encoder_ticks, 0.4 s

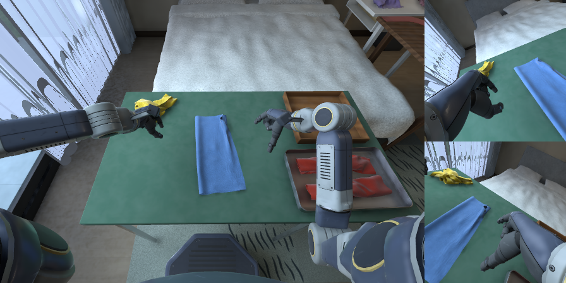R joints 45 21 -38 107 38 -89 -1, 449 -172 932, -7 30 -95, 97 24 1, 72, tips 15 -12 123, 15 106 123, 6 43 74, -10 40 66, -22 39 60. L joints 60 89 -114 110 45 -40 86, 468 179 932, 3 -30 -95, -100 -9 0, 16, tips 15 -25 124, 15 -69 125, 7 -44 74, -10 -40 66, -21 -39 59. Torso joints 599. Base. Head 0 57. Camera 71 0 1452, 56 0 -83, 0 -100 0
2554,2287,1611,3267,2480,1035,2040,72,15,-12,123,15,106,123,6,43,74,-10,40,66,-22,39,60,2726,3062,753,3304,2556,1589,3028,16,15,-25,124,15,-69,125,7,-44,74,-10,-40,66,-21,-39,59,599,0,0,2048,2047,2699

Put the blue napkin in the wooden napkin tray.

2539,2274,1603,3257,2464,1061,2060,46,15,5,124,15,88,125,6,43,74,-10,40,66,-21,39,60,2709,3023,756,3299,2518,1572,3050,27,15,-18,124,15,-76,125,6,-44,73,-10,-40,65,-21,-39,59,599,0,0,2048,2047,2699
